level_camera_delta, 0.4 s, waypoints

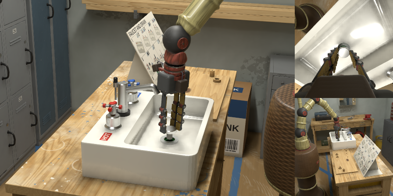R 81 649 1397, -4 100 4, -76 0 -65, 42. Base. Camera 1606, 1 37 93, 100 -2 0

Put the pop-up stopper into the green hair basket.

R500510500500500499495 B500501500
